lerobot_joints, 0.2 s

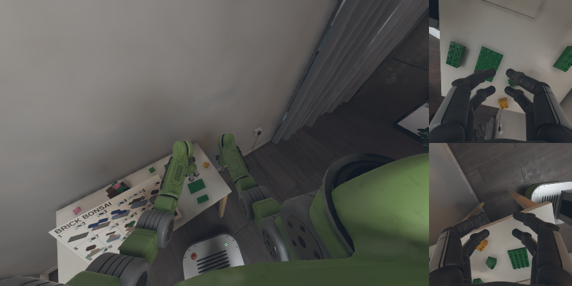R joints 1 3 27 59 146 108 -30, 508 -201 70, -1 1 -100, -100 10 1, 44, tips 18 -30 147, 18 30 146, -18 30 147, -18 -30 147. L joints -25 12 21 60 142 114 18, 498 4 100, -1 1 -100, 86 51 -1, 17, tips 18 17 147, 18 -16 147, -18 -17 147, -18 16 147. Torso joints 835. Base. Camera 105 -22 912, 57 -17 -81, -29 -96 0
{"right_j1.pos": 0.6, "right_j2.pos": 2.5, "right_j3.pos": 27.2, "right_j4.pos": 59.1, "right_j5.pos": 145.9, "right_j6.pos": 108.1, "right_j7.pos": -29.6, "right_grip.pos": 35, "right_thumb_x.pos": 18.4, "right_thumb_y.pos": -30.0, "right_thumb_z.pos": 146.7, "right_index_x.pos": 18.4, "right_index_y.pos": 29.7, "right_index_z.pos": 146.4, "right_middle_x.pos": -18.4, "right_middle_y.pos": 29.5, "right_middle_z.pos": 146.7, "right_ring_x.pos": -18.4, "right_ring_y.pos": -29.7, "right_ring_z.pos": 147.0, "left_j1.pos": -24.9, "left_j2.pos": 11.7, "left_j3.pos": 20.8, "left_j4.pos": 60.3, "left_j5.pos": 142.2, "left_j6.pos": 114.4, "left_j7.pos": 17.8, "left_grip.pos": 13, "left_thumb_x.pos": 18.2, "left_thumb_y.pos": 16.7, "left_thumb_z.pos": 146.9, "left_index_x.pos": 18.4, "left_index_y.pos": -16.1, "left_index_z.pos": 146.8, "left_middle_x.pos": -18.4, "left_middle_y.pos": -16.6, "left_middle_z.pos": 146.6, "left_ring_x.pos": -18.4, "left_ring_y.pos": 16.0, "left_ring_z.pos": 146.5, "t1.pos": 834.8, "forward.pos": 0.0, "left.pos": 0.0, "turn_left.pos": 0.0}

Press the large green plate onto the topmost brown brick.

{"right_j1.pos": 0.6, "right_j2.pos": 2.6, "right_j3.pos": 27.2, "right_j4.pos": 59.0, "right_j5.pos": 145.9, "right_j6.pos": 108.0, "right_j7.pos": -29.6, "right_grip.pos": 35, "right_thumb_x.pos": 18.4, "right_thumb_y.pos": -30.6, "right_thumb_z.pos": 146.7, "right_index_x.pos": 18.4, "right_index_y.pos": 29.8, "right_index_z.pos": 146.3, "right_middle_x.pos": -18.4, "right_middle_y.pos": 29.4, "right_middle_z.pos": 146.5, "right_ring_x.pos": -18.4, "right_ring_y.pos": -29.5, "right_ring_z.pos": 146.7, "left_j1.pos": -27.4, "left_j2.pos": 9.7, "left_j3.pos": 19.9, "left_j4.pos": 60.6, "left_j5.pos": 144.8, "left_j6.pos": 110.0, "left_j7.pos": 8.6, "left_grip.pos": 13, "left_thumb_x.pos": 18.2, "left_thumb_y.pos": 16.8, "left_thumb_z.pos": 146.9, "left_index_x.pos": 18.4, "left_index_y.pos": -16.0, "left_index_z.pos": 146.5, "left_middle_x.pos": -18.4, "left_middle_y.pos": -16.9, "left_middle_z.pos": 146.7, "left_ring_x.pos": -18.4, "left_ring_y.pos": 16.3, "left_ring_z.pos": 146.6, "t1.pos": 834.8, "forward.pos": -0.1, "left.pos": -0.1, "turn_left.pos": 0.0}
